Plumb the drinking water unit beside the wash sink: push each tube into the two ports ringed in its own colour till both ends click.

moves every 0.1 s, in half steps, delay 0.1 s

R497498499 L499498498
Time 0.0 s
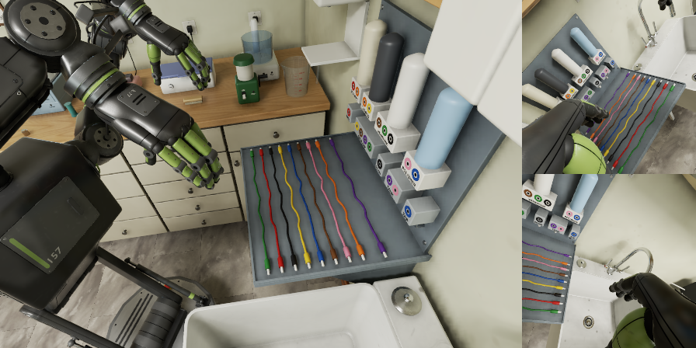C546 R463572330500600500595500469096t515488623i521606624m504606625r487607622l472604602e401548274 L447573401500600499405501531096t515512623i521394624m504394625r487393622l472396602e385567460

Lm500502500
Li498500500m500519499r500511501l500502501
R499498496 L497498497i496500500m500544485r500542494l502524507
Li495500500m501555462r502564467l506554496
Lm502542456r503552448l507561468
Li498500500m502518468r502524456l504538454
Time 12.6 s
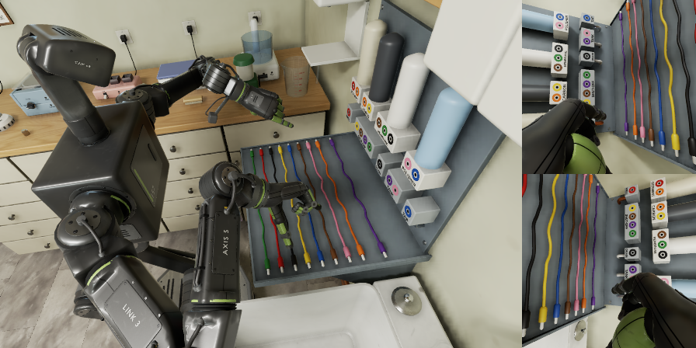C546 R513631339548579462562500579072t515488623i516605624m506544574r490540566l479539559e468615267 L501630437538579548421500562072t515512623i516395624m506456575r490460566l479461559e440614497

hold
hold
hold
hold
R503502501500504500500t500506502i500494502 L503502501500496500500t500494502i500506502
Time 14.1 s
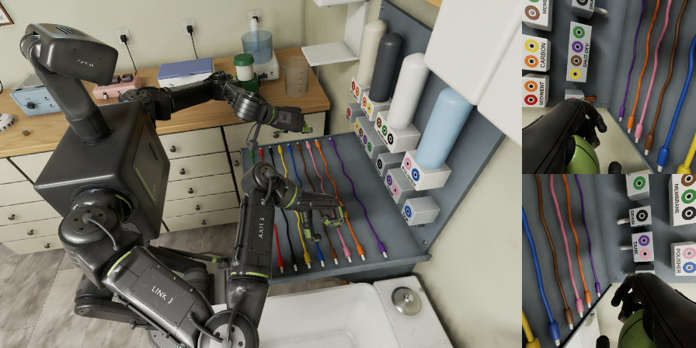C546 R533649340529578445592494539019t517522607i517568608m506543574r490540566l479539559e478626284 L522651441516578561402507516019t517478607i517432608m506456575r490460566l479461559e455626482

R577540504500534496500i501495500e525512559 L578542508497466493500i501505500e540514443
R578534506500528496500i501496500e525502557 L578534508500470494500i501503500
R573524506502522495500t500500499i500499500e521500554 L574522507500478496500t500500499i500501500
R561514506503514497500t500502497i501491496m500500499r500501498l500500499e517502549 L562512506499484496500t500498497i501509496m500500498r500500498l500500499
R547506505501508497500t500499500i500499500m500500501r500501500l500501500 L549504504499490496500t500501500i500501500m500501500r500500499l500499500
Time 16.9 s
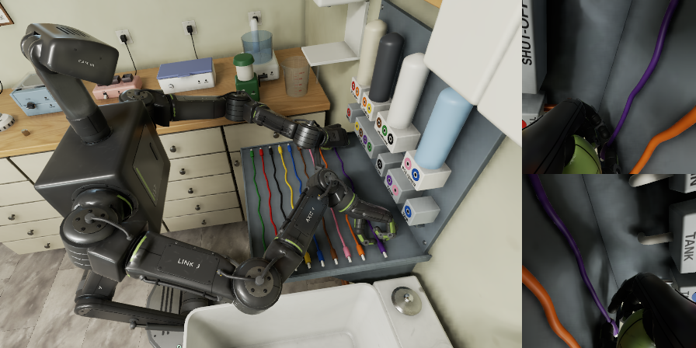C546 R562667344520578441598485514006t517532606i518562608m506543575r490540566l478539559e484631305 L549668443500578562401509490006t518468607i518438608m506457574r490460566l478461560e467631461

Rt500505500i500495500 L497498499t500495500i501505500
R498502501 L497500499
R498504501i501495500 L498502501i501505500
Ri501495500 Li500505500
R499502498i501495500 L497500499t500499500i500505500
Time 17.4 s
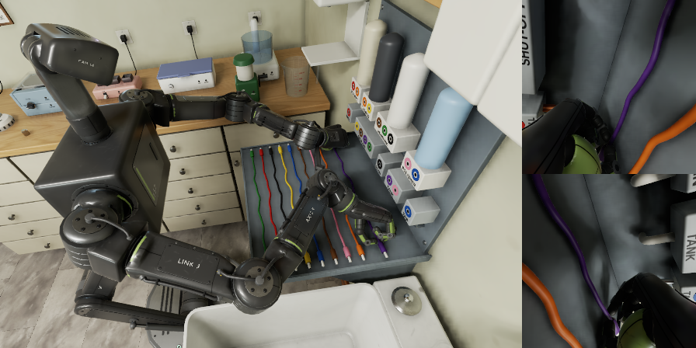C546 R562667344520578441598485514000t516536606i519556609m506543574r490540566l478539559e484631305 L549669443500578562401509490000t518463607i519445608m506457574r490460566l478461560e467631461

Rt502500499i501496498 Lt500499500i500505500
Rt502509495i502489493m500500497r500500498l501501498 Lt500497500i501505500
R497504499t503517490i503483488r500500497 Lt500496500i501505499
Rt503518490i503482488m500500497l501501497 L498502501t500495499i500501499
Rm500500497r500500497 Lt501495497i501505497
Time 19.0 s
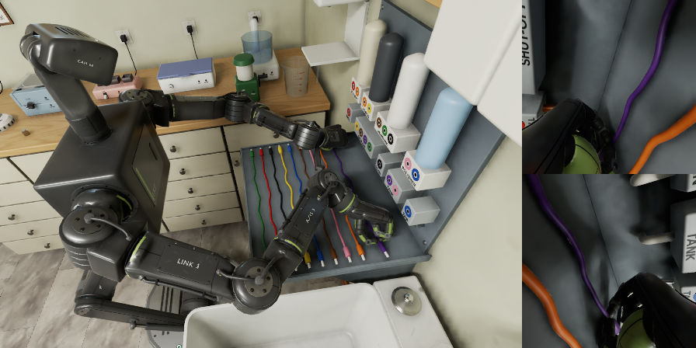C546 R562668344520578441598485514000t517538605i519554608m506544563r490542556l478542551e484632305 L549669442500578562401509490000t517462607i519447609m507456565r490459558l478459553e467631461

R497480499 L496478501m500499498r500499499l500499498
R496456500t502516491i503484489 L494456500t503482488i504518487m500499499r500499499
R490438497t502512494i502488492m500501499 L489440500t502486492i503514491m500499499r500499499e506468509
R479434495499492498500t501508496i501491495l500500499 L478438498499510498500t501490494i502510493m500499499l500500499e497472525
R471444497500480500500 L466446496499522498500r499499499
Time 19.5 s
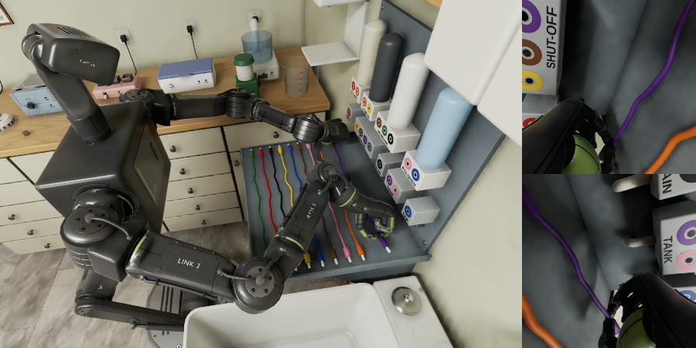C546 R560657344522578441598485516000t517537606i519554608m506545562r490543556l478542551e485627302 L547658442503578562401509493000t518462607i519447609m507455562r490458556l478458551e467626464

R467462498502470499500t501509495i502490494 L461464494499530498500i502511493
R466478501502464499500t502511494i503488493l501500501e481490441 L462478491499534498500t501487492i501513491
R464486501501464502500t502513493i503487491 L467486487498536501500t501485491i502515490
R465482505501464502500t502515492i503485490m500500501 L472484483498538501500t502483489i503516488
R465480509503462501500t502514492 L476480477498538501500t502485491i503515490
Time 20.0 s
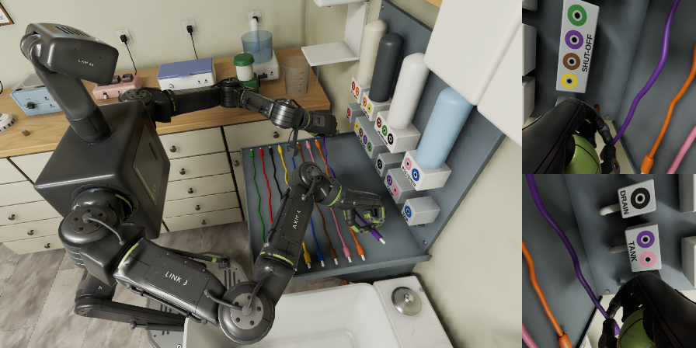C546 R553650344537578450589485543000t517537606i519553608m506546562r489543556l478542551e480625286 L540652439521579558403510521000t518462607i519447609m507454562r489457556l478458550e459625478

R464474512503462501500t501510495i502490494m501500500 L478474472497536499500t501489494i502511493r500499500
R464468517500462500500t501508496 L480470465497536499500t501490494
R463466521500462500500t502510495i502489493 L478468461497538499500
R464466523503464501500t501509495i501490494m499500500 L478466459497538499500
R466466524503464501500 L477466458497538499500
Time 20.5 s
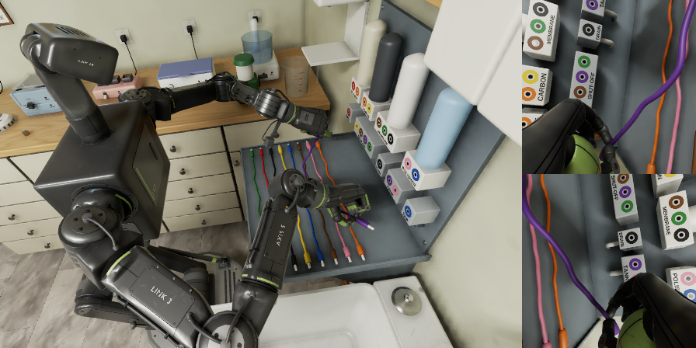C546 R543642350553579469566485574000t517537606i520553608m507546562r489543556l478542551e474621276 L535643429542580543418512556000t517462607i519447609m507454562r490457556l478458550e454623484

R469470525503464501500 L479470457497536499500e492482514
R472472526503462501500i498491494 L479474459497536499500t501489494m500500501
R479476523500462500500e488484481 L481478462498538501500
R485482521500462500500t500510495i497491494e489484483 L482484466498538501500t501490494
R490490519503464501500t500509496e490490485 L488488470497538499500t501489494
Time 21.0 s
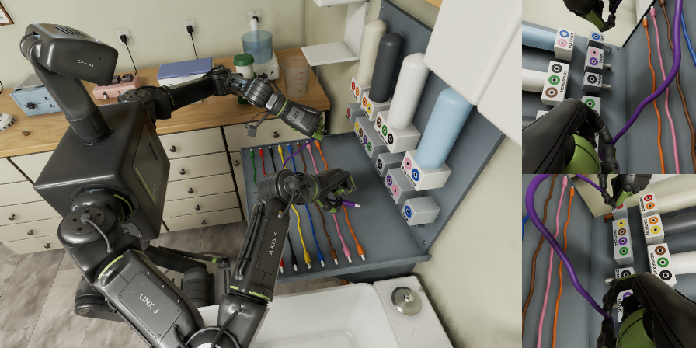C546 R537636357560579488539484591000t519537606i524553609m506546562r489543556l478542551e471617271 L531637418554580527440514579000t517462607i519447609m507454563r490457556l478458550e452619487

R495494515503464501500t500510495 L492494473497538499500t501490494
R499494513502462499500t501512494i500488492 L496496474497538499500t501489494
R501496514502462499500t501510495i500490493 L501496474497538499500t502487492i503513491l501500501
R504498520501464502500t501512494i501488492 L511498474497536499500t502485491i503515490
R510496526501466502500t502514493i503486491 L525498475497534499500t503483489i504516488
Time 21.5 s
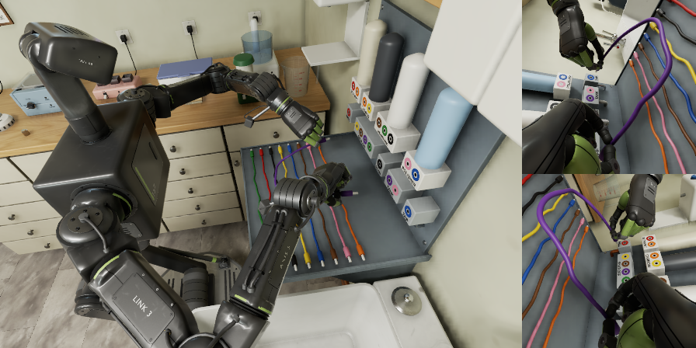C546 R537635362560580510506483598000t517537606i519553608m506546562r489543556l478542551e471616270 L531636410560580504471517594000t517462607i519447609m507454563r490456556l478458551e452618487

R536498525500474500500t502513493i502487491 L548498485498526501500t503481488i504518487
R559500518500484500500t502510495i502489493 L566498498498516501500t503480486i504519485
R562500510t502512494i503488492 L563500503500508500500
R552500505501498497500t502514492i503486490 L549500504
R533498502t502513493i503487491 L532496505t503481488i504518487
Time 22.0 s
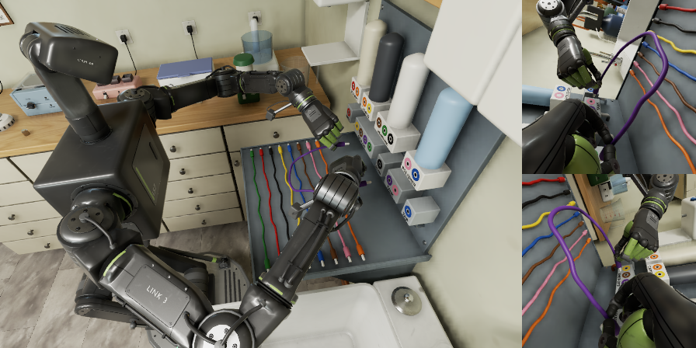C546 R550635367556580521489482598000t517538606i519553608m506546562r489543556l478542551e478618281 L545637407560580493488518598000t518462607i519447609m507454563r490456556l478458551e460619479

R518498502t501509495i502490494 L517496504t502486491i503514490m500500499r500500499l500500499
R506496500 L505496502499500498500t501490494i502510493
hold
hold
R498498501 Ll500500501
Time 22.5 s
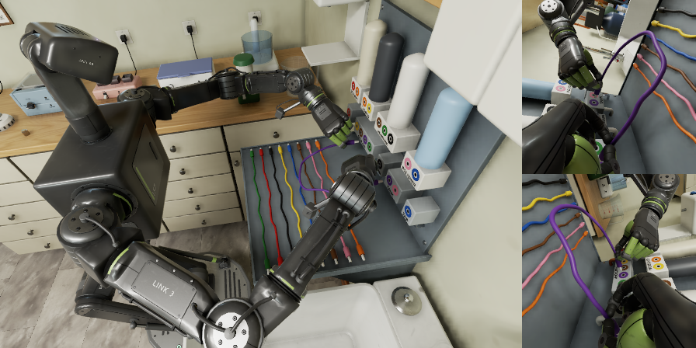C546 R554635367557579521489482598000t518537606i520554609m506546562r489543556l478542551e479618283 L549636408560580493488518598000t517463607i519447609m507454562r490457555l478458550e461619477

Lm500500501
hold
Ll501500500
L498498501
L505496502
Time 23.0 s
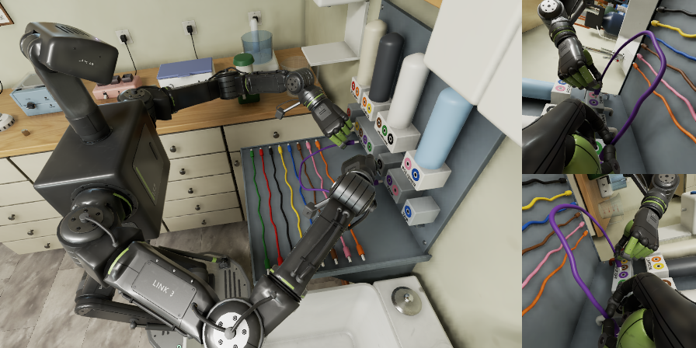C546 R554635367557579521489482598000t518537606i520554609m506546562r489543556l478542551e479618283 L549637408560579493488518598000t517463607i519447609m507454563r490457555l478458550e461619477

L512494504
L517494504
L516496502
L516496502
L516496502501500497500
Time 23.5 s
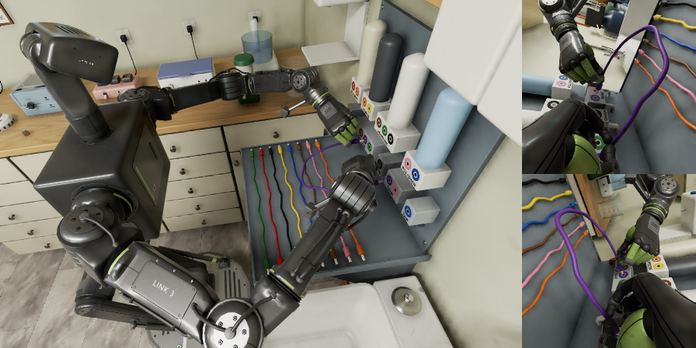C546 R554635367557579521489482598000t518537606i520554609m506546562r489543556l478542551e479618283 L554636409560580493488518598000t517463607i519447609m507454563r490457555l478458550e463619474

L513494499503500490500
L511496500502498484500
L513500501502496482500t501487493i502512492r500500501
L521504505502496482500t502485492i503513491
L528504506502498488500t502484491i503515490
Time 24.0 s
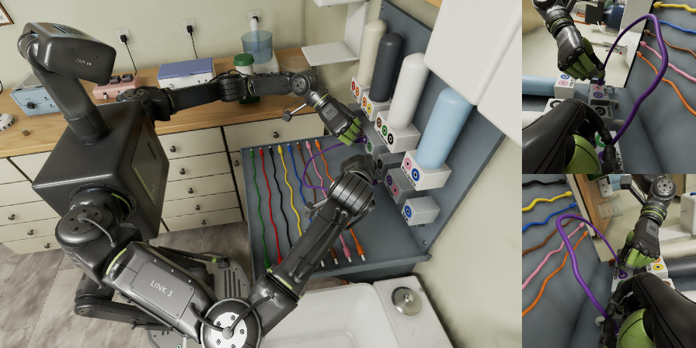C546 R553635368557579521489482598000t518537606i520554609m506546562r489543556l478542551e479618283 L557636409569572495488518598000t518463606i520448608m507454563r490457556l478458551e462620474

L533500508t502482490i503517489
L539500511t502480489i504518488
L538504509t502479488i504518487
L537504511
L535502512i504518488
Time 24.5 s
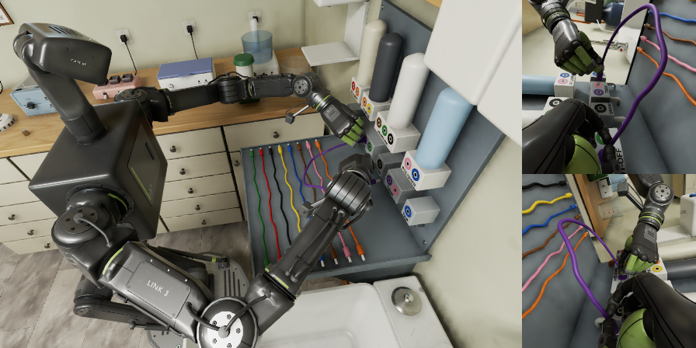C546 R552634368558579521489482598000t518537606i520554609m506546562r489543556l478542551e479618283 L559636409570571495489517598000t518464605i519448606m507454563r490457556l478458551e464621472

R511504500499500503500 L523502508t502479490
R509504501 L509500507i504518489
L497500503
L487500501t502479489e491494516
L487500499i504518487
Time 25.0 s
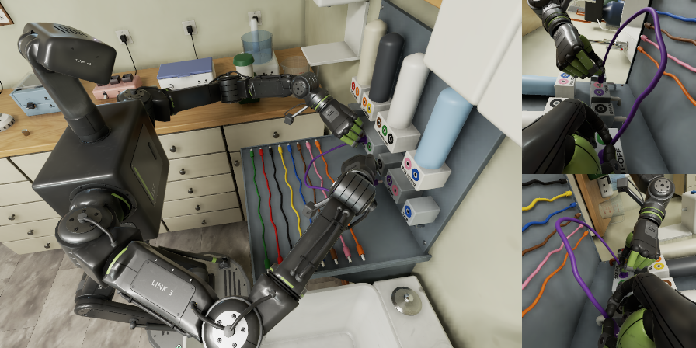C546 R554636367556580521489483598000t518537606i520554609m506546562r489543556l478542551e480618283 L558636409571571496488517598000t518463607i519447609m507454563r490457556l478458551e462620475

Lt503479487
hold
Li505519485
hold
hold
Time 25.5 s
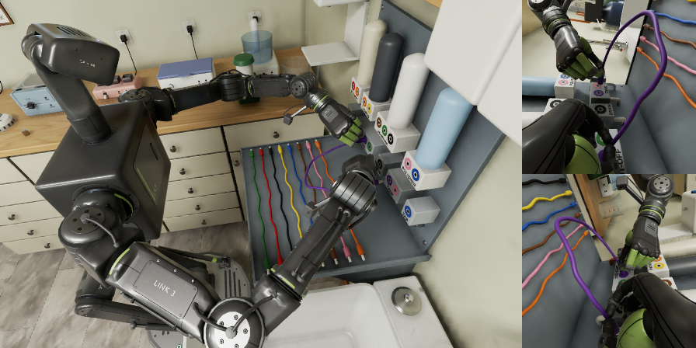C546 R554635367557580521489483598000t518537606i520554609m506546562r489543556l478542551e479618283 L557636409571571496488517598000t517462607i519447609m507454563r490457556l478458551e462620475

R504496499
R511496500
R512496502e507494512
R512496502e507494512
R513496501e508498516
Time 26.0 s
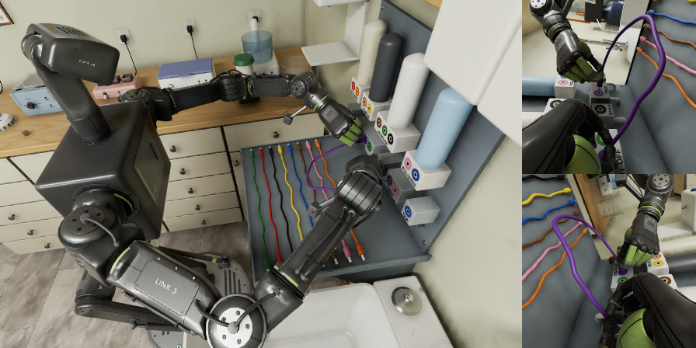C546 R557635368557580521489483598000t518537606i520554609m506546562r489543556l478542551e480617285 L557636409571571496488517598000t517462607i519447609m507454563r490457556l478458551e462620476

R514500503499500498500e509502518
R513498506501500491500e504506511
R509498507502502484500e501508504
R511500506501502480500t501511495i501488493
R515504505502502482500t501513493i501487491
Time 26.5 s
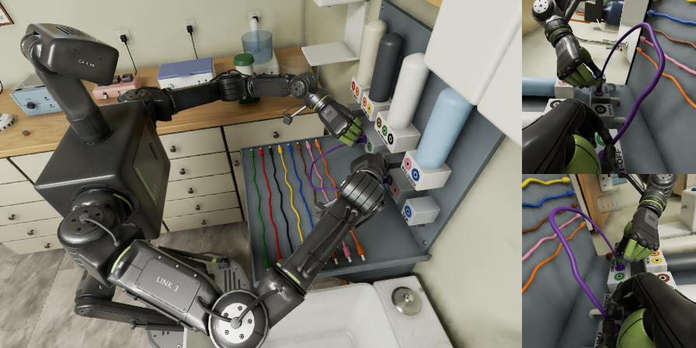C546 R560636369565573521488483598000t518537606i520553608m506546562r489543556l478542551e481619286 L557636409571571496488517598000t517462607i519447609m507454563r490457556l478458551e462620475

R525502503502502488500t502515492i502485490
R535500501t502517491i503484489
R536500503t502518490i503483488 Li505520484
R539500500i503483489 Lt503479485
Rt502519492i503483490
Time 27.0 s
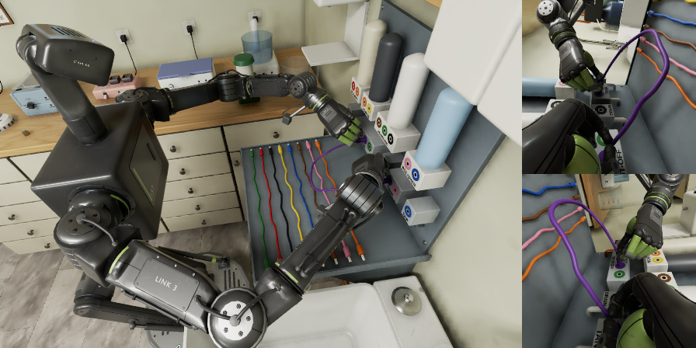C546 R562636369566572521487483598000t518537602i520552605m506546562r489543556l478542551e481620288 L557636409571570496488517598000t517462608i519447610m507454563r490457556l478458551e462620475

Ri503483491
R523498498t502519493
R507496497 L497502499
R495496498499502498500
R487494499
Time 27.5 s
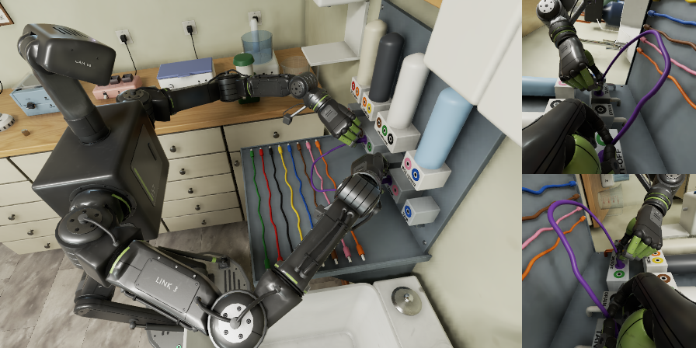C546 R562636369568571521488483598000t518537604i519553607m506546562r489543556l478542551e481620286 L557636409571571496488517598000t517462608i519447610m507454563r490457556l478458551e462620475

R487496499i504483488
Rt503517490i504484488
Rt503518489i504482487
R490496502t503519488i504482486
hold
hold
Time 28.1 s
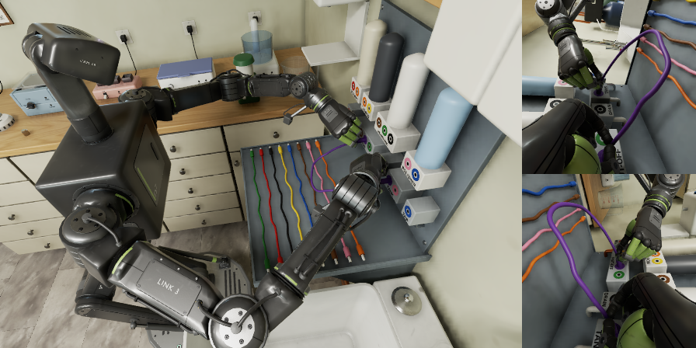C546 R561635369568571520488483598000t517538606i519553609m506546562r489543556l478542551e480620285 L557636409570571496488517598000t517462608i519447609m507454563r490457556l478458551e462620476

Rt502513492i503487491m500499503r500499502l500499501 L493498498t502485490i503514489m500500502r500501501l500501501
R489498500t501503497i500499496m500499504r500498506l501498505 L491498499t501497495i501501495m500502507r500501504l501502505
R487498501t500495500i499508499m500499510r501496507l501497506 Lt500505498i499492498m500501507r500504507l501502508
R486496501t500494500i499509499m500499506r500498507l501498507 L488498498t500507499i499491499m499500506r500502508l501502506
R483490500t501493501i499509500m500500503r500499505l500499504 L483490496t500508501i498491500m499499504l500501504
R483482496i500503500m500500502r500500502l500500502 L482482498t500504501i499496500r500500502l500500502
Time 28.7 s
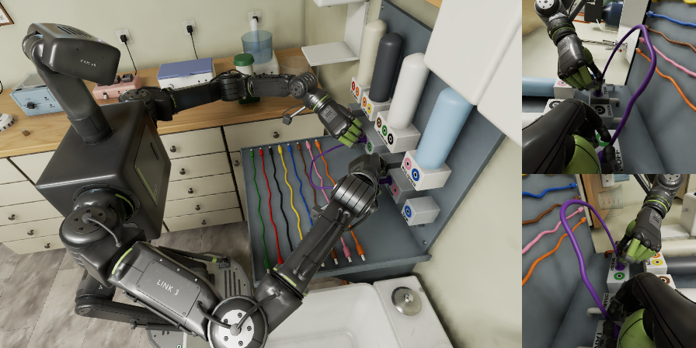C546 R559635369568571521488483598004t517533606i518561608m506544571r490540564l479539558e479620283 L556636408570571496488517598004t517467606i518440608m506455570r490460564l479461558e461620477

R472476494t500499500r500500501l500500501 L470474499t500501500i500499500m500500502r500500502
R456472487t500501500r500500501e483484468 L453470501500498500500t500499500i500501500r500500501
R432482480501506502500m500500502e469484450 L430480513501492502500m500501501
R414494472499514503500m500500502 L411496524501486502500m500501501
R407502470497522503500 L400506531501478504500
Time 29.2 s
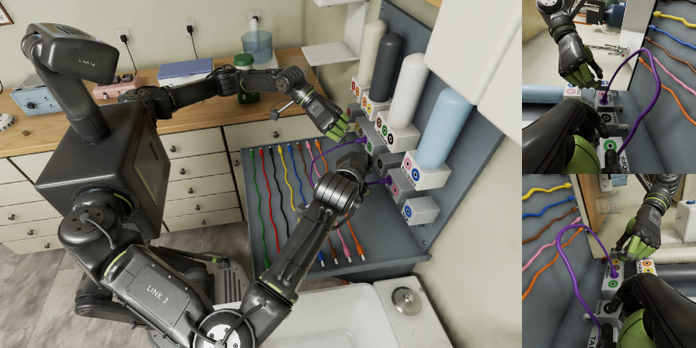C546 R545630364568571517493483598007t518532606i518563607m506543573r490540566l478539559e473616273 L540631411570571500483517597007t517468606i518437608m506456573r490460566l478461559e453617486

R408508469498528505500 L401508533500470506500m500500501
R415512469497532508500 L407510530500466506500
R421512469497536508500 L414512527500464506500
R429512472497536508500 L426512525501462508500
R438512475497536508500 L438512522501462508500
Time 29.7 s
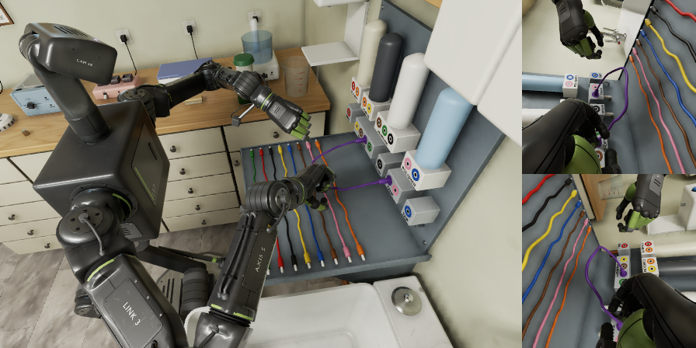C546 R524633356567574496521486597006t518532606i518563607m506544574r490540566l478539559e464616263 L518634419564574519457515589006t517468606i518438608m506456574r490460566l478461559e442618495

R453512478497536508500 L451512517503462507500
R465512482497536508500 L467514513503464507500
R481516484496536506500 L485516510500464506500
R495518487496536506500 L499518509500462506500
R504520488496536506500 L509522512503462507500
